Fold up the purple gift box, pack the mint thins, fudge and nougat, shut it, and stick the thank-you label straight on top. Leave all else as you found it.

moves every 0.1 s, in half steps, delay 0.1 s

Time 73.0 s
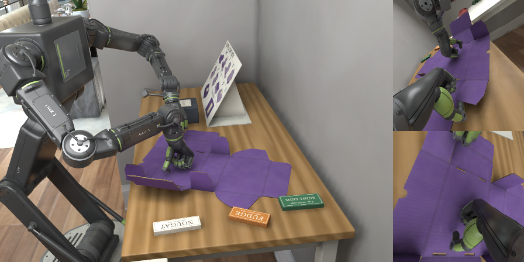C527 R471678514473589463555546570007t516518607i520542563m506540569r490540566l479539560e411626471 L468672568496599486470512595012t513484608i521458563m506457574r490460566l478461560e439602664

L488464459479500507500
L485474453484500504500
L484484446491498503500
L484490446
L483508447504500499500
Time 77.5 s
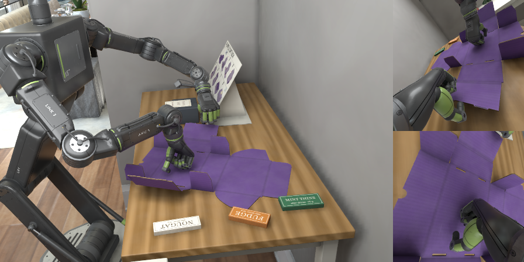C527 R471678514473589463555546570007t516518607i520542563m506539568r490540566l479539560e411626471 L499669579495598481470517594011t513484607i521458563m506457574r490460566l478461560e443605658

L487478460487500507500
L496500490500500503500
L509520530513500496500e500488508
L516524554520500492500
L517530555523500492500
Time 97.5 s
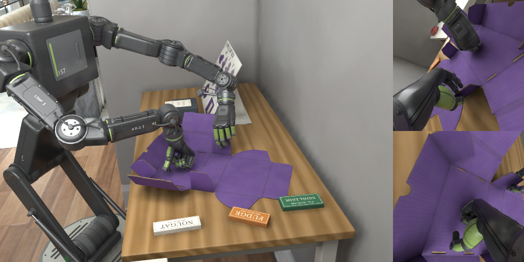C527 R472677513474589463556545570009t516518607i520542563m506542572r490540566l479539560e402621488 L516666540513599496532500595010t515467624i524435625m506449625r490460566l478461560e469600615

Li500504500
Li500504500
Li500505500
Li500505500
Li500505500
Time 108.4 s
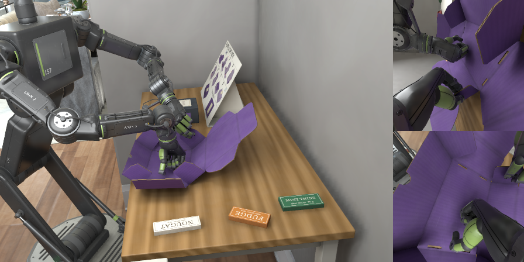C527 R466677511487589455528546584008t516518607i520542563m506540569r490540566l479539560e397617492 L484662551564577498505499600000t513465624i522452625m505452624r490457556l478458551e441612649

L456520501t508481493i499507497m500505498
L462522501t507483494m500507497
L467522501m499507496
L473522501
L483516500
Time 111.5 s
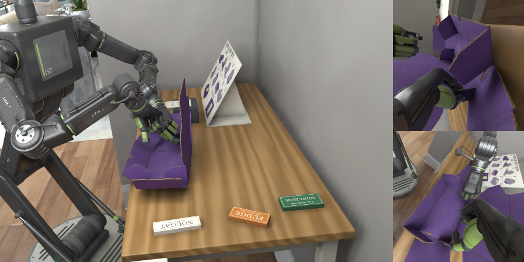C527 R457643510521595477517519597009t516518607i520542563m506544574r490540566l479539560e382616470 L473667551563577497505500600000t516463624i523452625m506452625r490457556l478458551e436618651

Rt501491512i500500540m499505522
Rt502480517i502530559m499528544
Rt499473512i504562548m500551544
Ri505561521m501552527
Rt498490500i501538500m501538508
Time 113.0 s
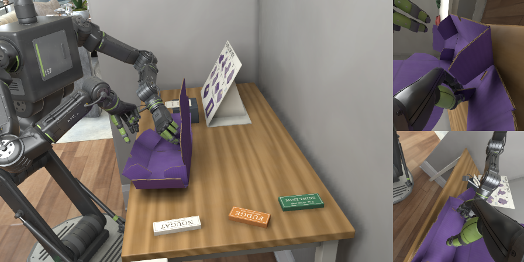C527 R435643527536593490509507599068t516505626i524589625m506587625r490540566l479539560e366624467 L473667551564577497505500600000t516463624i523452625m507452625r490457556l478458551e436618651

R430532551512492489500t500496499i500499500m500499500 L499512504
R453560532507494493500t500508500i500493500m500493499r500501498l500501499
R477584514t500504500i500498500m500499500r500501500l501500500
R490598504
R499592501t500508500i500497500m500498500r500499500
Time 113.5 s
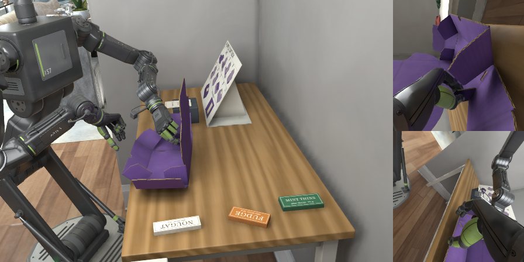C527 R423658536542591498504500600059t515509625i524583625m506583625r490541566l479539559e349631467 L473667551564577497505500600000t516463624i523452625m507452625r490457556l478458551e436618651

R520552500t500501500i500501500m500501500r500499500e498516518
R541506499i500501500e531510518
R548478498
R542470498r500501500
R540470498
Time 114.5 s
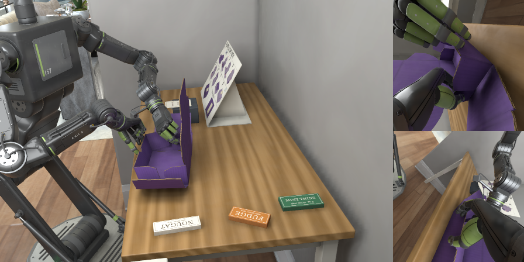C527 R441660535542591499504500600059t515510625i524584625m507584625r490540566l479539560e361633473 L473667551564577497505500600000t516463624i523452625m507452625r490457556l478458551e437618651

R521502499
hold
Rm498501501
Rm498502501
L496512504501500501500
Rm497503501 L496514504500500492500
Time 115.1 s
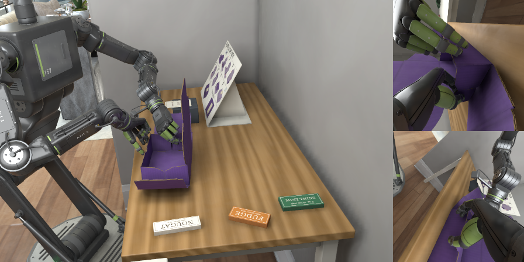C527 R444660535542591499503499600058t515510625i524584625m507583625r490540566l479539560e364633474 L473667551564577497505500600000t515463624i523452625m507452625r490457556l478458551e437618651

L493518504500500480500
L493518504500498475500
Rm497504501 L493518504500498475500
L493518504500500475500
L494518506500500475500m497515491
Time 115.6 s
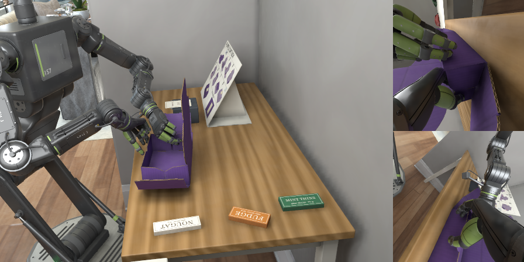C527 R444660535542591499503500600058t515510625i524584625m506583625r490540566l479539560e364633474 L473668551578562496505500600000t515463624i523452625m507452626r490457556l478458551e431624651

Rm498505501 L496516504500500475500
L496516504500500475500
L499516504500500480500
L500516506502500487500t504464482i495515492m497517488
L500516506503500486500
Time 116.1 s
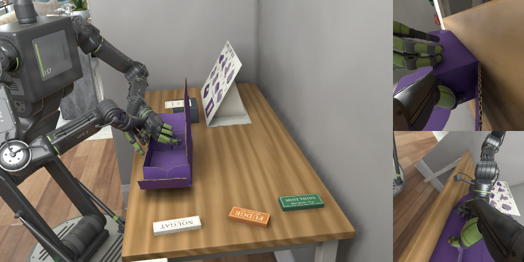C527 R444660535542591499503500600059t515510625i524584625m506584625r490540566l479539560e364632474 L473667550588547496505500600000t516463624i523451625m507452626r490457556l478458551e425630651

Rm499505501 L503516506503500483500
L503516506502500484500
hold
hold
R464500480500500500500 L500516506
R429498458503502500500m499505501 L500514506
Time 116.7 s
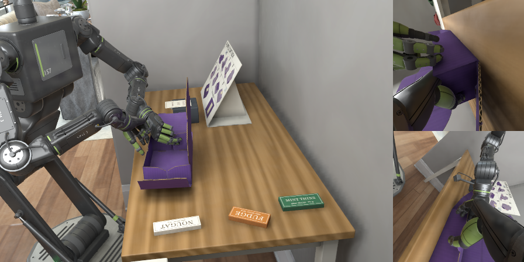C527 R444660535542591499503500600059t515510625i524584625m506584625r490540566l479539560e364633474 L473667550589546496505500600000t516464624i525452625m506452625r490457556l478458551e425630651

R433496439508514500500m501499500 L500512506
R464492431513526499500m501497499 L500510506
R484490429516532499500m501496499
R493490432514534500500 L503512506
R494490433514534500500
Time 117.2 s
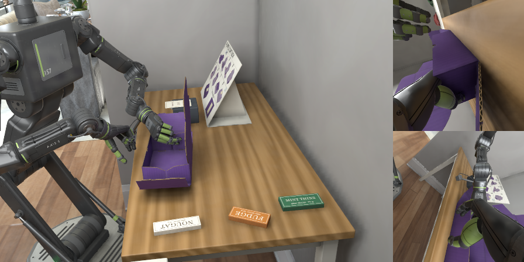C527 R432659519543590500519491598060t515510625i524584625m506586626r490540566l479539560e344629464 L473667550589545496505499600000t516464624i525452625m506452625r490457556l478458551e425630651

R493490435514534497500e442486489 L503512506
R494490433514536497500 L503510506
R494492433514534500500
R494492431514534500500
R496492429513534499500
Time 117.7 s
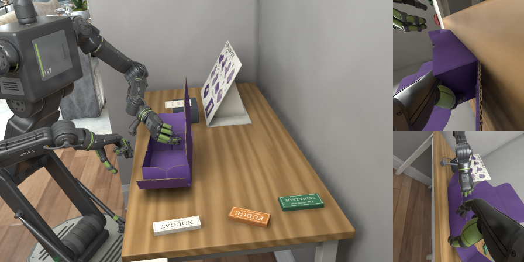C527 R431656501543590499549478584059t515510625i524584625m506585625r490540566l479539560e329624460 L473667550589545496505499600000t516464624i525452625m506452625r490457556l478458551e425630651

R500494425513536499500
R504498418514534500500
R507502412514534500500
R510504410513534499500
R510504410513534499500
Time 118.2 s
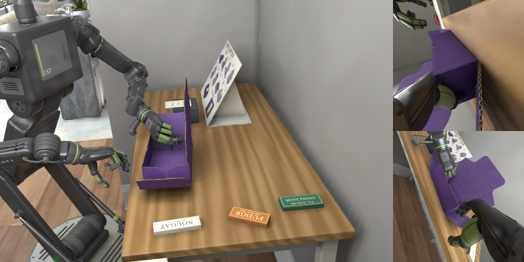C527 R431656479543590498572467561059t515510625i524584625m506585625r490540566l479539560e320619458 L473667550589545496505499600000t516464624i525452625m506452625r490457556l478458551e425630651

R516502413513536499500
R532502433516536499500
R552504456514534497500
R574504479513534499500
R589504495511534500500e581558538
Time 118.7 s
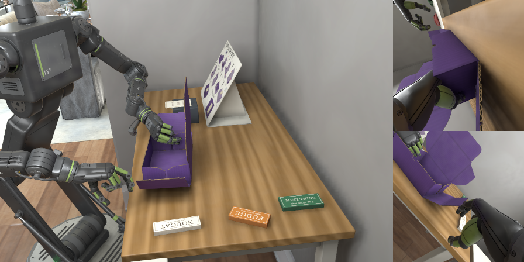C527 R438657459543590497587460530059t515510625i524584625m506585625r490540566l479539560e323622459 L473667550589545496505499600000t516464624i525452625m506452625r490457556l478458551e425630651

R583502503511528500500
R564500505508522500500
R534498503503512500500
hold
R500498503499502499500
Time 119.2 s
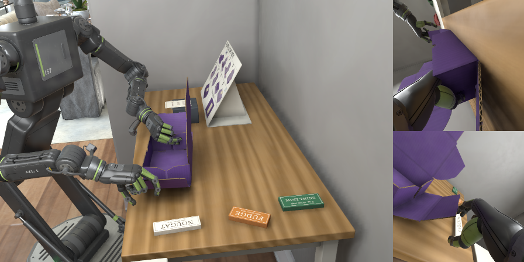C527 R456658458542591496591459506059t515510625i524584625m506585625r490540566l479539560e340632467 L473667550589545496505500600000t516464624i525452625m506452626r490457556l478458551e425630651

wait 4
R500498503
hold
hold
R501498501
hold
hold
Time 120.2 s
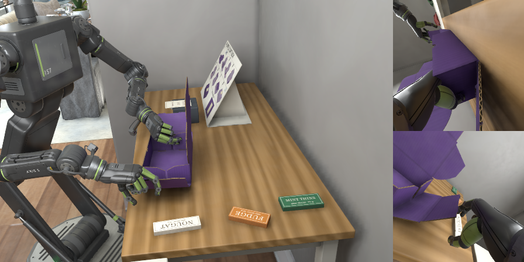C527 R456658458542591495591458505059t515510625i524584625m506585625r490540566l479539560e340633468 L473667550589545496505499600000t516464624i525452625m506452626r490457556l478458551e425630651

L503512506502500487500
L506512506502500484500
L506512506502500482500
L507512507500500480500
L507512507502498482500
hold
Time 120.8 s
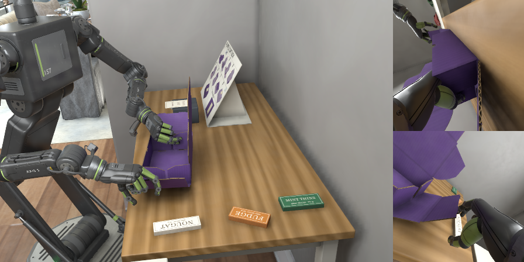C527 R456658458542591495591458505059t515510625i524584625m506585625r490540566l479539560e340633468 L473666550591542495505500600000t517464624i525452625m506452626r490457556l478458551e424631651

L507512507502500484500
hold
hold
R495482530493486501500
R491466554487474501500
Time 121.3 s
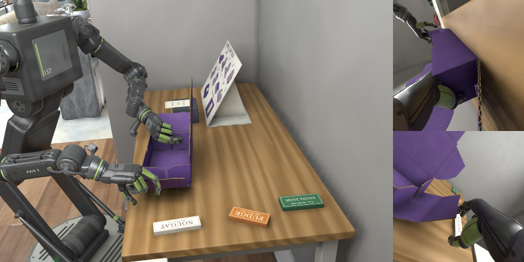C527 R456658458542591495591458505059t515510625i524584625m506585625r490540566l479539560e340633468 L473666550591541496505499600000t517464624i525452625m506452626r490457556l478458551e424631651

R495460555487468501500 L506510509
R502462545493466501500
R506466544494466503500
R508470545494466500500
R509476550496466499500
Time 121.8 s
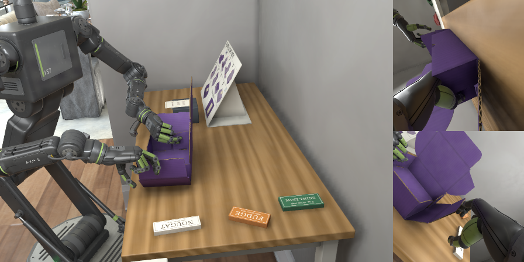C527 R455649470542591498586461534059t515510625i523584625m506585625r490540566l479539560e341627462 L473666550591540496505499600000t517464624i525452625m506452626r490457556l478458551e424631651

R508480551499466499500
R508486554499466499500
R509492552500466497500
R510498551501466496500
R512502550501466496500i501500500
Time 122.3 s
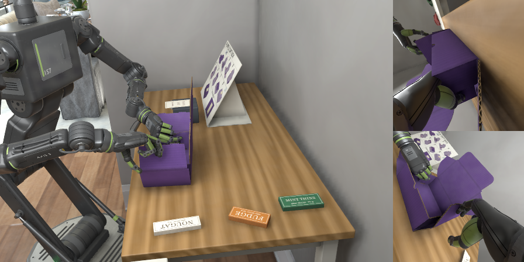C527 R457645484543590509570461560059t515510625i523584625m506585625r490540566l479539560e348625461 L474666550591540496505499600000t517464624i525452625m506452626r490457556l478458551e424631651

R510510548503466494500
R509518544503466494500 L504510507
R511528540503468492500
R511534534503468492500
R511540526502468490500
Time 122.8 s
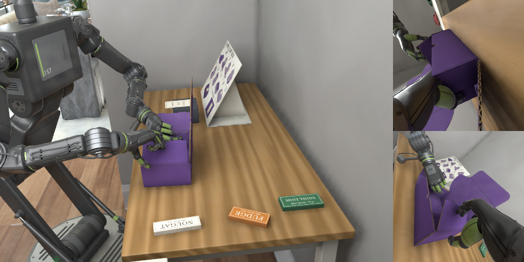C527 R460648496543587525546456577059t515510625i524583625m506585625r490540566l479539560e358628466 L474666550591540496505499600000t517464624i525452625m506452626r490457556l478458551e424631651

R511542517502468487500i501502500
R510542510502468487500
R510540504502470487500
R511538503500470486500
R510532502499472484500
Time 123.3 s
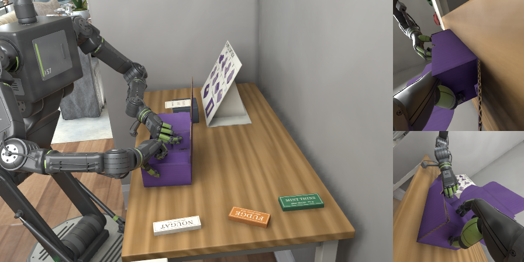C527 R463659500543581540516450585061t515509625i524585625m506585625r490540566l479539560e369629473 L474666550591540496505499600000t517464624i525452625m506452626r490457556l478458551e424631651

R506520503497482491500i500499500
L504508507
Rm500499500
Rt500506500i500497501m500497500r500500499l500500499
Rt500508499i500496500m500496499r500500498l500500498
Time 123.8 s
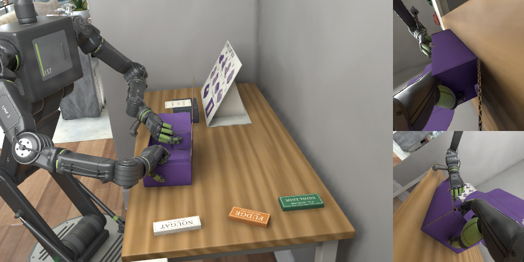C527 R464663500543578545501449586062t515508625i524586625m506584625r490541566l479539560e377626476 L474666550591541496505499600000t517464624i525452625m506452626r490457556l478458551e424631651

R503510506494500500500i500495500 L504510507
R507514510492500500500t501508500r500500498l500501498
R507512510490500501500m500499500
R503510509489500503500t500507500
R500508506487502501500
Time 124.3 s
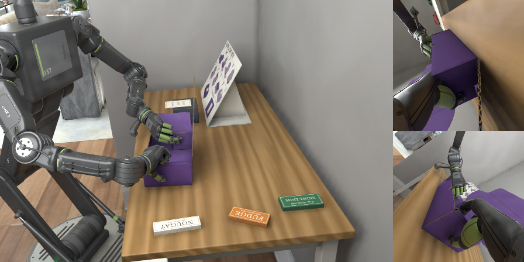C527 R465664501543580542500454589056t515510624i524583625m506580624r490541562l479540557e377626476 L474666550591541496504499600000t517464624i525451625m506452625r490457556l478458551e424631651

R500508506489502500500
R499506504490500501500t500508500i500495500m500497500
R500506503489500503500
R500506503487500501500t499507500m500497500
R500504503489500500500t499507499i500495500m500498500
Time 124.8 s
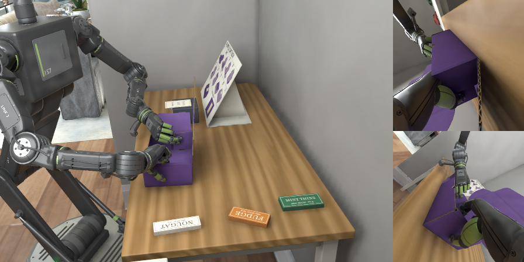C527 R465664500543584534501462593050t516514624i524581625m506578625r490541561l479540557e376626475 L474666550591541496504499600000t517464624i525451625m506452625r490457556l478458551e424631651

R499504501490500501500i499495500m500498500
R500502500493502501500t499506499i499495500m500497500
R500502500493502501500t499506500i500495500
R499502499492500500500t499506500i500494500m500497500
R500502497492500500500
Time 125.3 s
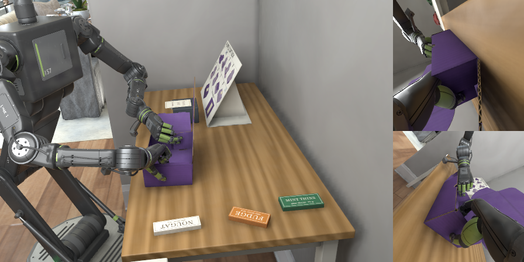C527 R465664500543586527501469595045t515517624i524579626m506575625r490541561l479540557e375626474 L474666551591541496504499600000t517464624i525451625m506452625r490457556l478458551e424631651

R500502497493502501500t500506499i500494499m500497500
R499502496493502501500t500507499i500494499m500497500
R500500494i499494499
R500500494494500500500m500497499
R500500494492502500500i499495499m500497499
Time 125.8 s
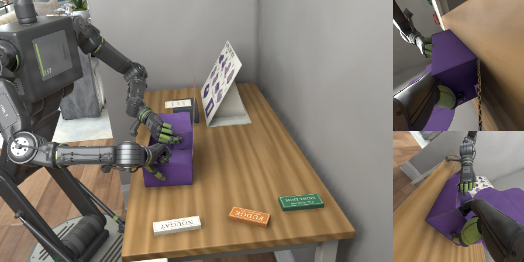C527 R465665499543588523501474597038t515521624i524575625m506572625r490541562l479540557e375625473 L474666551591541496504499600000t517464624i525451625m506452625r490457556l478458551e424631651

R500500494492502500500t499505499i500495499m500497499
R500500494493500501500i500495500m500497500
R499500493i500495500
R500500494494502500500t500503500m500497500
R499500496493502501500i500495499m500497499
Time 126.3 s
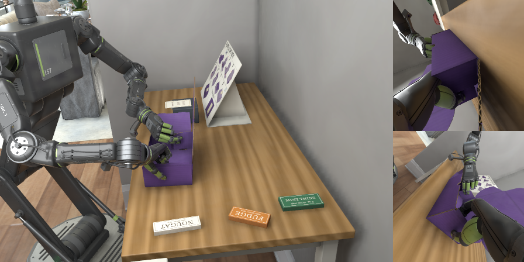C527 R465665498542589518500480598031t514525623i524573625m506570625r490541562l479540557e375624473 L474666551591541497504499600000t517464624i525451625m506452625r490457556l478458551e424631651

R499500499493502501500t500503500i499495499m500496499
R499500499494502500500i499494499
R499500499494500500500 L503510506
Rt501504499m500497499
Rt501505499i500495499m500496499
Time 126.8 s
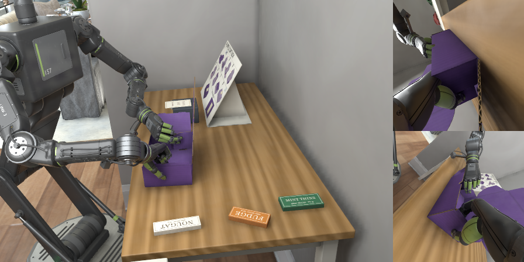C527 R465665498542590513501485599026t514527624i523569625m506567624r490541562l479540557e374624472 L474666550591541496504499600000t517464624i525451625m506452625r490457556l478458551e424631651

Rt501506499i500494499l500500499
Rt500507499m500495499r499500500
Rt501508499i499493499m500495499
Rt501510498i499493498m500494498r500500499
Rt501511497i499492498m500493498 Lt502464481m498516489
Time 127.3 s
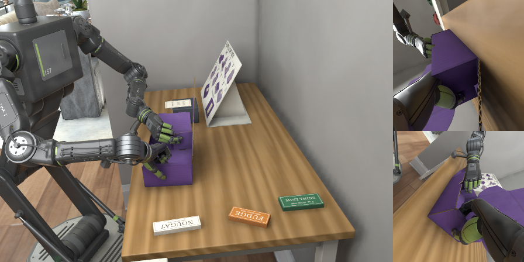C527 R465665498542590512501486599023t515528624i524568625m506566624r490541562l478540556e374624472 L474666550591541496504499600000t517464624i525451625m506452625r490457556l478458551e424631651

R500498500t501512497i499491498m499492498l501500499
Rt501513496i499491498
Rt501514496i499491498m499492497r500500499
Rt502516496i499491498m500492497r500501498l500501498
Rt502517495m500491496
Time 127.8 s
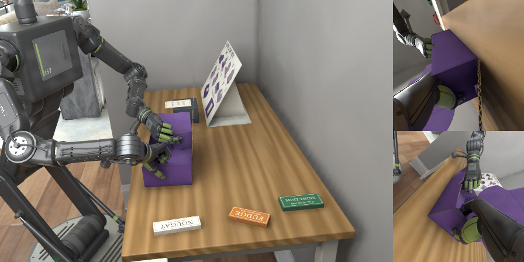C527 R465665497542590512501486599019t515530623i524565625m506564625r490541561l479540555e374624472 L474666550591541496504499600000t517464624i525451625m506452625r490457556l478458551e424631651

Rt502518495i499490497m500490496r500501498
Rt502519494i498489497m500489496l500500499
Rt502520493i498488496r500501498l500501499
Rt502521493m499488495l500501498
Rt503522492i499488496
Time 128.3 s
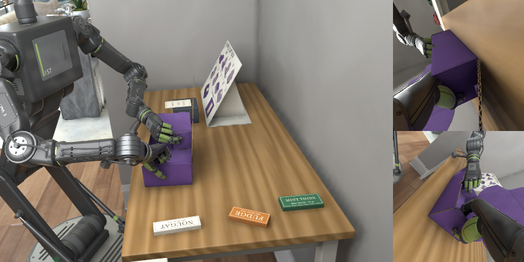C527 R465665497542590512501486599016t514531623i523564625m507562625r490542558l478541553e374624472 L474666550591540496505499600000t517464624i525451625m506452625r490457556l478458551e424631651

R500498500
R500498500501500499500
R500498500504500499500
R499498499506500500500
R499498499508500500500m499487494r499500499
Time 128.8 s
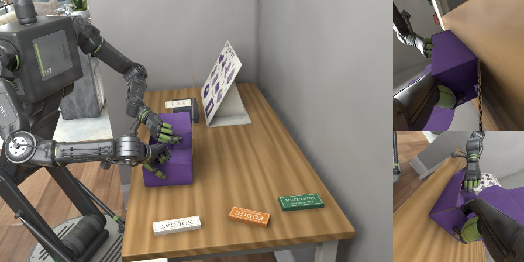C527 R465665497543589513501485599015t514532623i524563625m506562625r490543557l478542551e374624472 L474666550591540496505499600000t517464624i525451625m506452625r490457556l478458551e424631651

R499498499511500500500
R500498497511500500500t504522492i497487496m500486493
R500498497513500499500t505526490i497485495m500484492
R500498497514500500500t505529488i497484494m499483491 L503508506
R500498497514500500500t505529487i497483493m498482490
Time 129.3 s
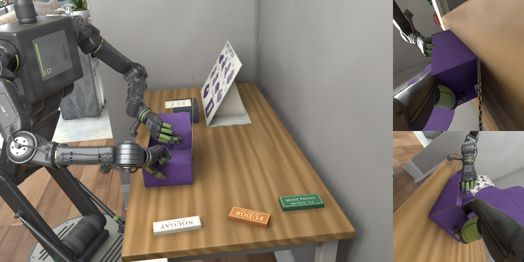C527 R465665497543588522501476597014t514533623i524563625m507563625r489543556l478542551e375625473 L474666550591540496505499600000t517464624i525451625m506452625r490457556l478458551e424631651

R500498497513502499500t506530487m499481490
R500498497511502500500 Lt501465482
R500498497511500500500
R500500497511500500500
R500500497510502499500
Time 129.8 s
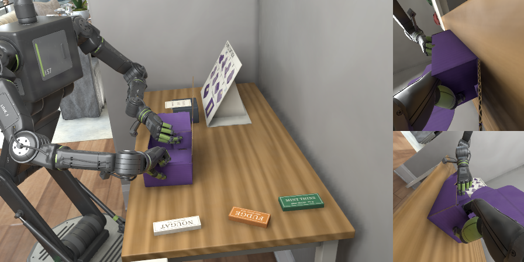C527 R465665496543585531501466594013t514534623i523562625m506563625r489543557l478542551e377625474 L474666550592540496504499600000t517464624i525451625m506452625r490457556l478458551e424631651

R500500497508502500500
hold
hold
R499498501490500501500t505523491i499487495m499484491r500500499
R499498504479500501500t502509497i500495498m500493497
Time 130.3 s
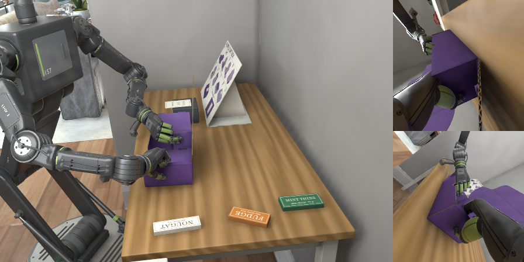C527 R465665496543584534501462592013t513534623i523562625m506563625r489543557l478542551e377625475 L474666550591540496504499600000t517464624i525451625m506452625r490457556l478458551e424631651

R498498507475500500500t500499500i500501500m500501500r500500501
R498498507476500501500t499498500i499502500m500502500r500500501
R498500507479500501500m500502500e493492487
R499500504484500501500
R499500501
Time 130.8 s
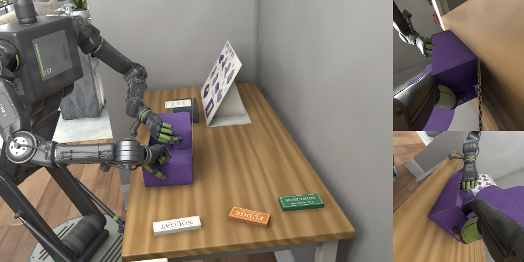C527 R465665497542589516501482598019t513531623i523565625m506565625r490543557l478542551e375624472 L474666550592540496504499600000t517464624i525451625m506452625r490457556l478458551e424631651

R500500503497500500500
hold
R499500501i500498500
Rt502497501i501501500m500494500r500497509l501497508
hold
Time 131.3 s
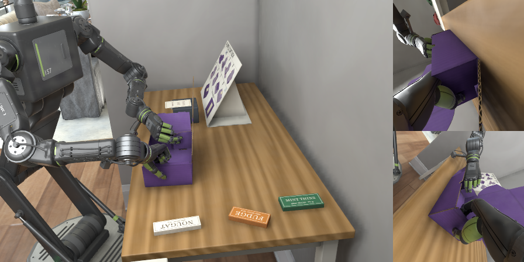C527 R465665497542590513502485599019t513531623i523566625m506566626r490543557l478542551e374624471 L474666550591540496504499600000t517464624i525451625m506452625r490457556l478458551e424631651

Rt502504500i500498500m500497499
R500502500500500500500t502520494i499490498m500491495r500501501l500501500
Rt504532487i498484495m499485491r500501498l501500497
R499502501t504533485i498483494m499483491r500500497l501501497 L503508506
Rt504533484i498484494m499483492r500501497
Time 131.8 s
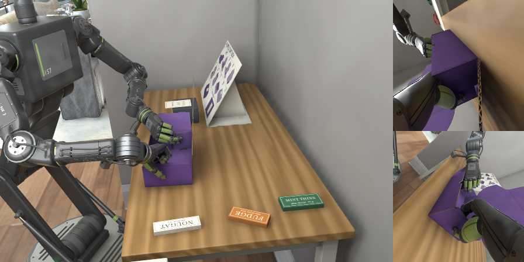C527 R465665497543590512501486599013t515534623i523562625m506562624r490541562l479539557e374624471 L474666550591540496504499600000t517464624i525451625m506452625r490457556l478458551e424631651

Rm499484493r500501497l501501498
R499500501503500500500l500500498
R499500501506500500500t505531485r500501497l500500498
R500500503508500500500i497485494l500500498
R500500503508500500500
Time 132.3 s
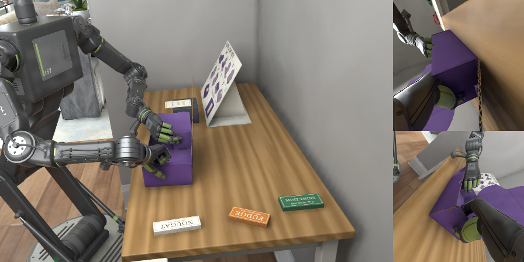C527 R465665496543589514502484599010t514536622i524561624m505561625r490543558l479540554e374624471 L474666550592540496505499600000t517464624i525451625m506452625r490457556l478458551e424631651

R499498501511500500500r500500498l500501498
R500498500513500499500
R500500500514500500500
R500500500514500500500
R500500500514500500500
